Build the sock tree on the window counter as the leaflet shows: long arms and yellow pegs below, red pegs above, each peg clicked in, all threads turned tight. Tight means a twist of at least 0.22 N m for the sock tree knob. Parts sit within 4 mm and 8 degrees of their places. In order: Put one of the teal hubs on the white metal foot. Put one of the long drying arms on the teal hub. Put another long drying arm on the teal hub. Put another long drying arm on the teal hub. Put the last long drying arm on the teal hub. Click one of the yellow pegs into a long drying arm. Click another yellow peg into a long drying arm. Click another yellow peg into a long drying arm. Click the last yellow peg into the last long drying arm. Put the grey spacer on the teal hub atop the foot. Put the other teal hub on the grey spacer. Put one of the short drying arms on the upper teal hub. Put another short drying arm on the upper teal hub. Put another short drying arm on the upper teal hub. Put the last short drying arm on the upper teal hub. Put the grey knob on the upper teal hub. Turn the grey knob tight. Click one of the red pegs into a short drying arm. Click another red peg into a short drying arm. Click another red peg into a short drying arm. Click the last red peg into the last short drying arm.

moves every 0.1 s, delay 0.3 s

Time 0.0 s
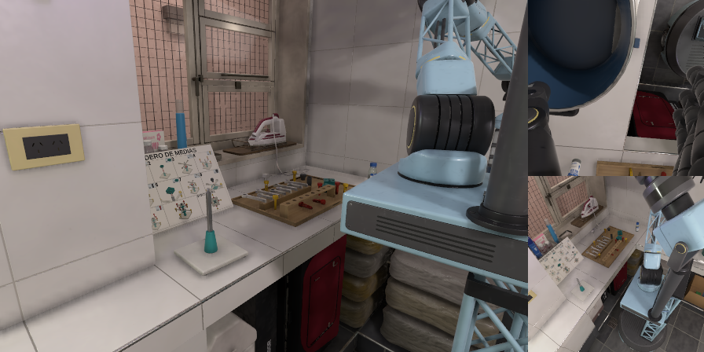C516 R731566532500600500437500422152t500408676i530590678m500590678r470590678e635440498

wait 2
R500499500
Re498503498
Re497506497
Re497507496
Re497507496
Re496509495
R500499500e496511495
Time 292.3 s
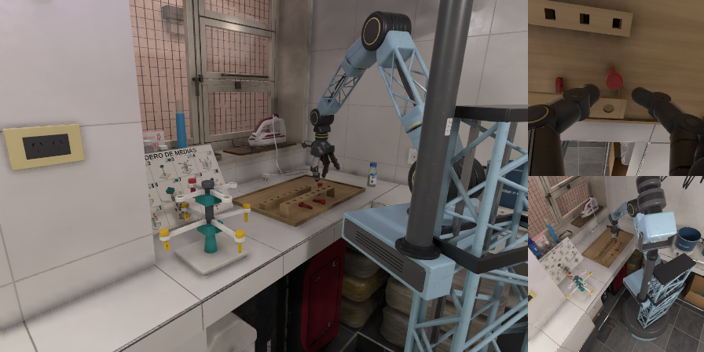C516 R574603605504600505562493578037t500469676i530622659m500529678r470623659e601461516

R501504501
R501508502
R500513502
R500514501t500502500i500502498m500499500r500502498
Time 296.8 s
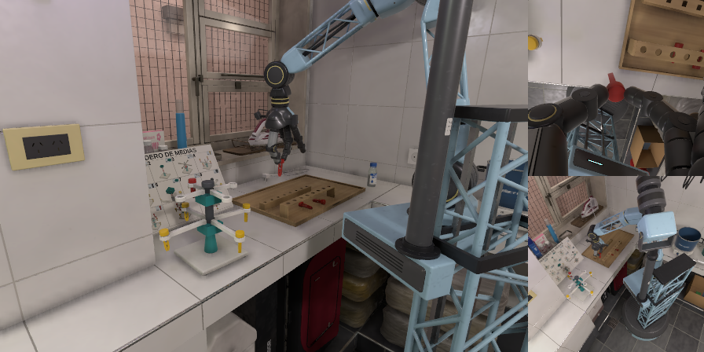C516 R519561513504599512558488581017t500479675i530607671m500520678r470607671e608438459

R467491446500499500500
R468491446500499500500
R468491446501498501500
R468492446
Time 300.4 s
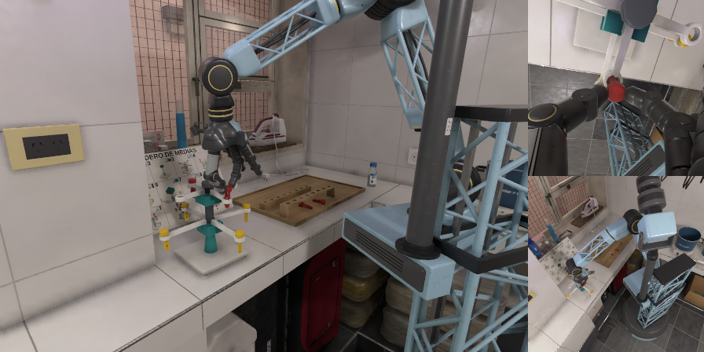C516 R481566449504599516555484582018t500479675i530607671m500520678r470607671e580446457

R500512501
R500509501
hold
hold
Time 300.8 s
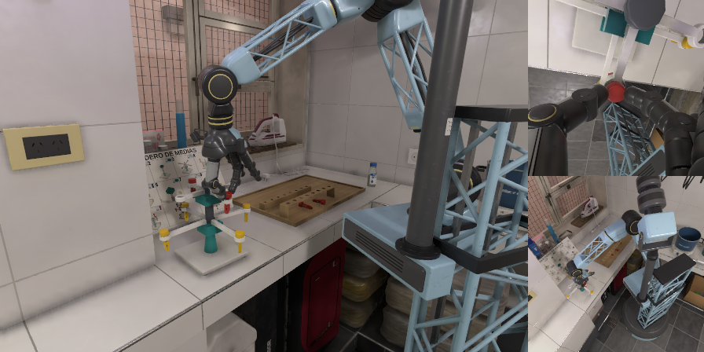C516 R480571449504598517554484582017t500479675i530607671m500520678r470607671e578447458

R501506501
hold
hold
R501504501499500499500t500517493m500471487
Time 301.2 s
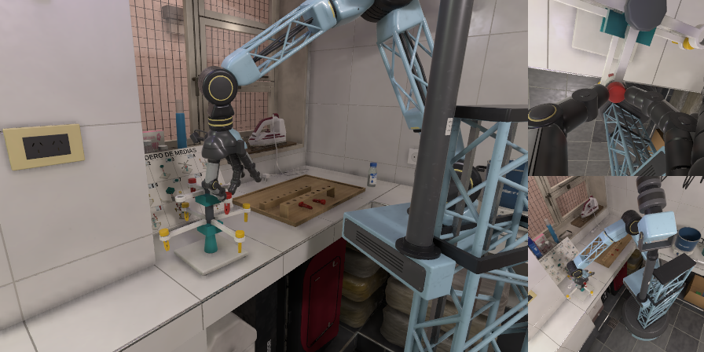C516 R480571449503598517555484582017t500480675i530607671m500520677r470607671e577447458

R500502501498500499500
R500500502497499499500
R500499502497499499500
R500499501
hold
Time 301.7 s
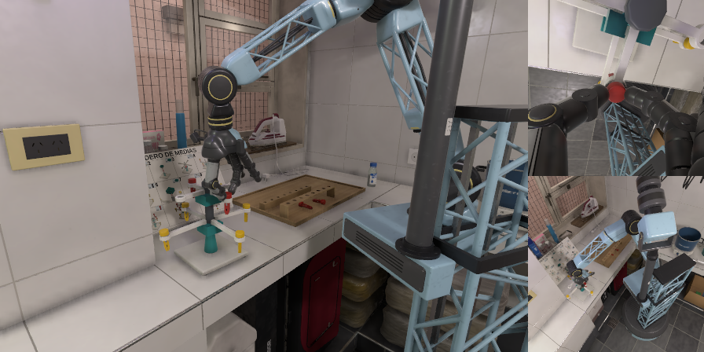C516 R480571449504599516554485583017t500480675i530607671m500520677r470607671e577447458

hold
R501501500501500501500t500509497m500485495
R501502500502500502500t500499500m500499500r500501500
Rm500501500
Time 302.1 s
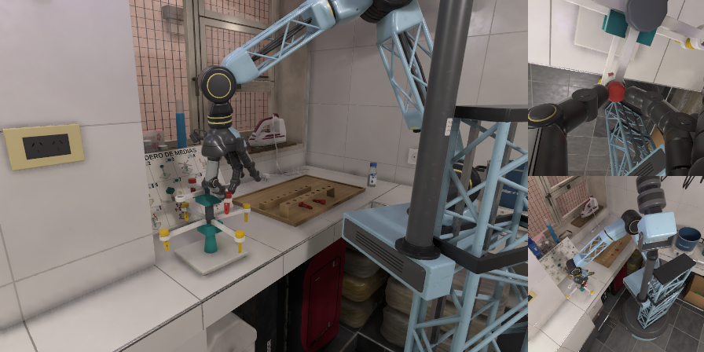C516 R480570449505599513554486583017t500480675i530607671m500520677r470607671e577447459

Rt500499500
Rr500500501
Rt500499500m500501500r500498502
R500495501t500495500i500501499m500504500r500501500
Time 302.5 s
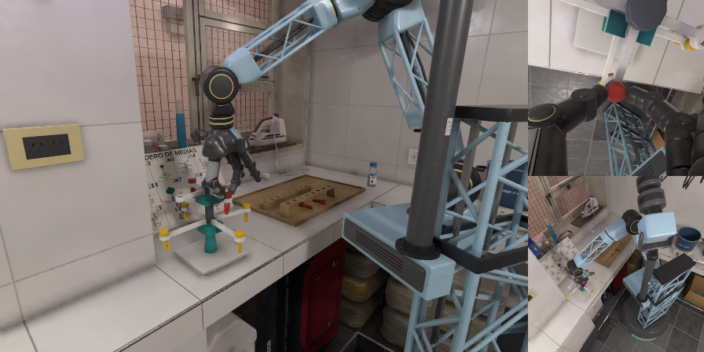C516 R480570449503599515554486583021t500478675i530607671m500522678r470607671e578447458

R501488502t500491500i500509493m500507500r500509494
R506477508i500514490r500513491
R512471518501501501500t500497501m500501500r500509493
R522481533502503503500t500497501i500510492m500502500r500506495
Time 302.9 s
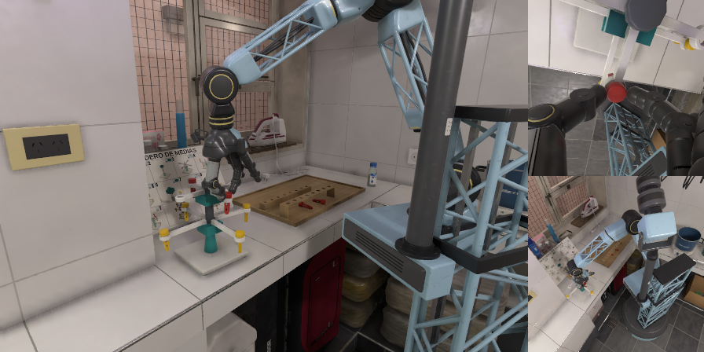C516 R480570450503599515554486583024t500476675i530606671m500524678r470606671e578447458

R530497546503504504500i500506495m500501500r500508493
R533507551504504504500r500508494
R533509552504504503500i500503498
R533509551504504503500
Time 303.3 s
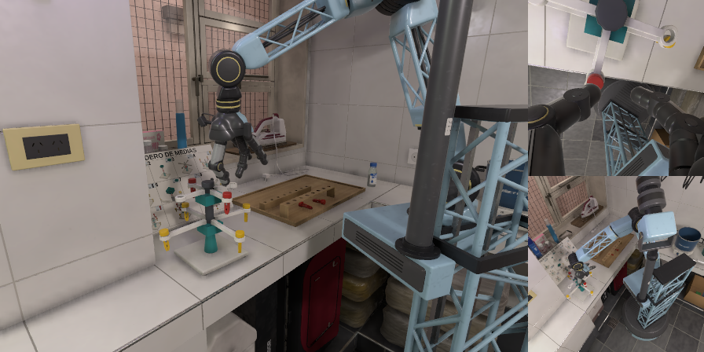C516 R485561457501599516556486582035t500470676i530620661m500528678r470617664e589443457

R534510552504504504500
R534511551504504504500r500501499
R534511550503504504500
R534512550503504504500
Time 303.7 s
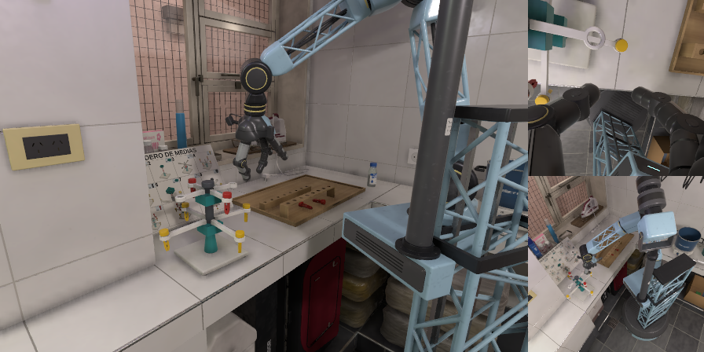C516 R499564480497598521561485578038t500468676i530624658m500529678r470624658e602439456

R535513550504504504500
R535514549504504504500r500502498
R535516548504503504500
R536517548504503505500
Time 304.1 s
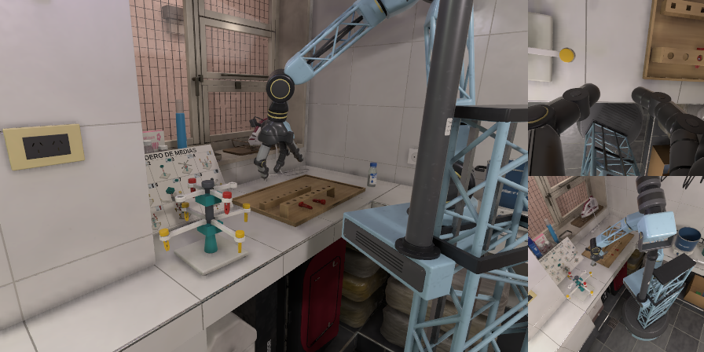C516 R514569502492596525567486573038t500468676i530624658m500529678r470623658e611438454

R536517548504504505500
R536518547504504504500
R536520547503504504500
R537521546503504505500
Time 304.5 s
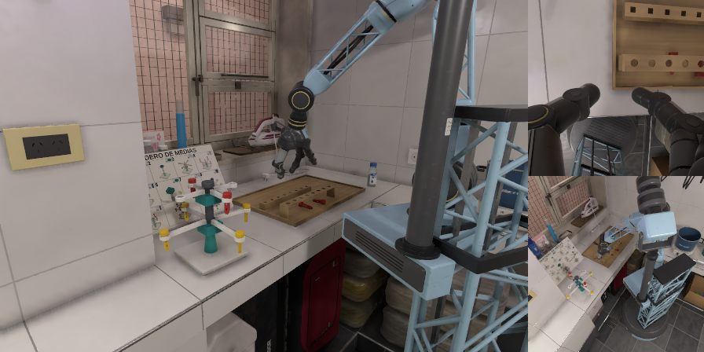C516 R529576523487594530571488569038t500468676i530624658m500529678r470623659e614437455

R536521545503504505500
R532518539503503504500
R527516534503503503500
R524514530503503502500
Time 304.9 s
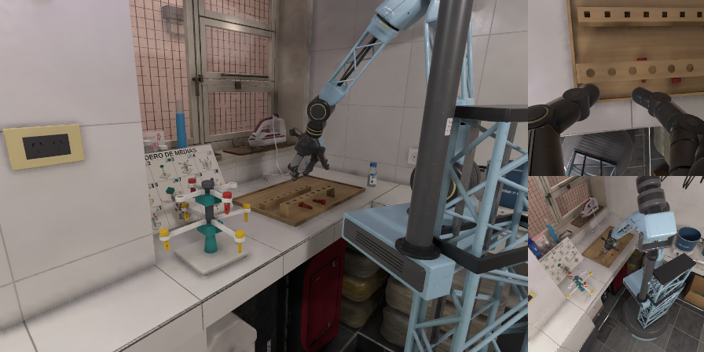C516 R544585543482592535575490565038t500468676i530624658m500529678r470623659e613438461

R522513526502502502500
R519511524502502502500
R519510523502502502500
R518510522501502503500
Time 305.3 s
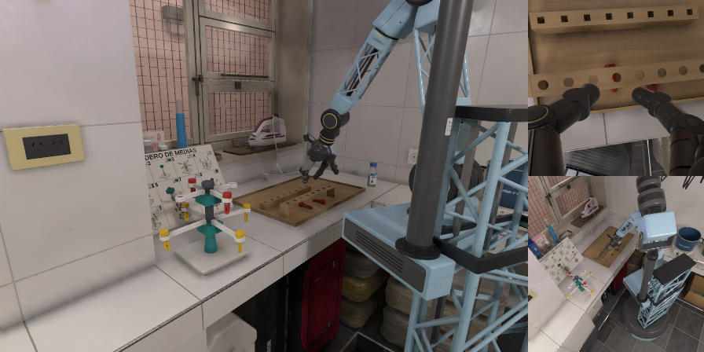C516 R556592558479590539579492561038t500468676i530624658m500529678r470623659e611440471

R519510522501502503500
R520511524502502503500
R519512524
R514509517501501502500
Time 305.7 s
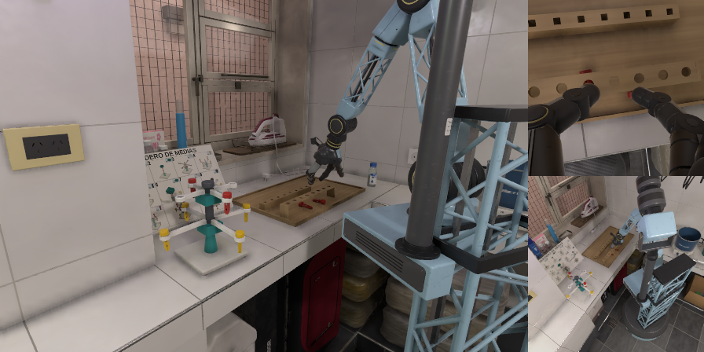C516 R564597567477588541580493559038t500468676i530624658m500529678r470623659e613442480

R510506511
R505504505
hold
hold
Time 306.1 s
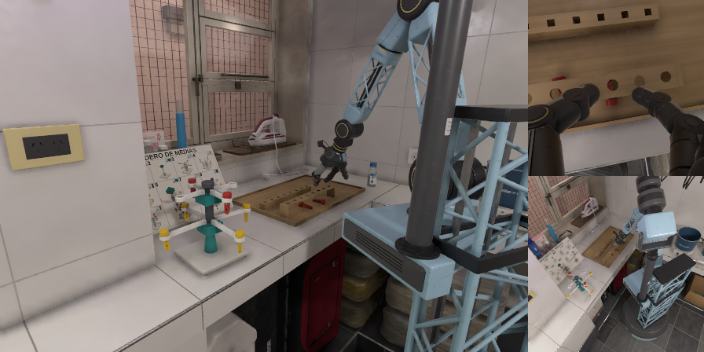C516 R571601577475587543582495558038t500468676i530624658m500529678r470623659e619445490

R501499500
hold
hold
R501500500 B499500501
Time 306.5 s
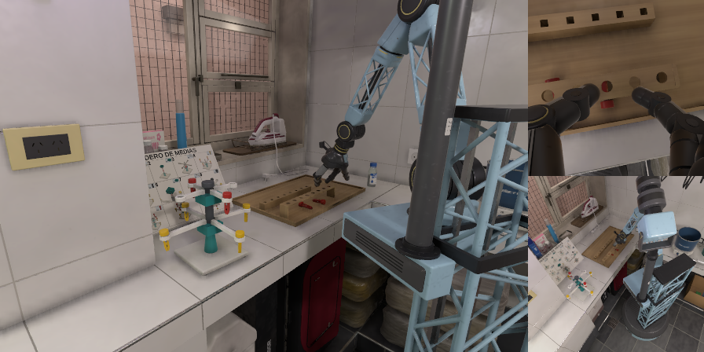C516 R573602578475587543582495557038t500468676i530624658m500529678r470623659e619445492

B491500501
B479500500
B471500501
B476500503
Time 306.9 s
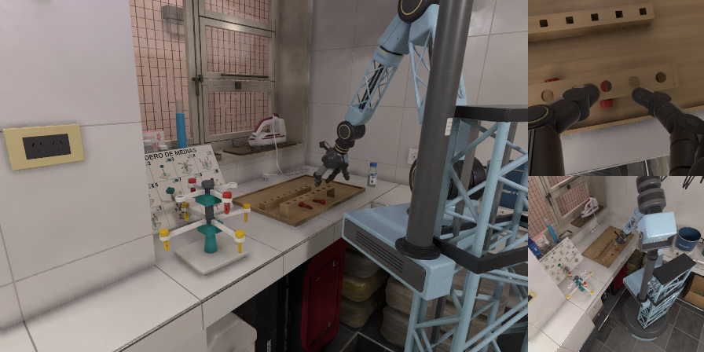C516 R573602578475587543582495557038t500468676i530623658m500529678r470623659e619445492

hold
hold
hold
hold
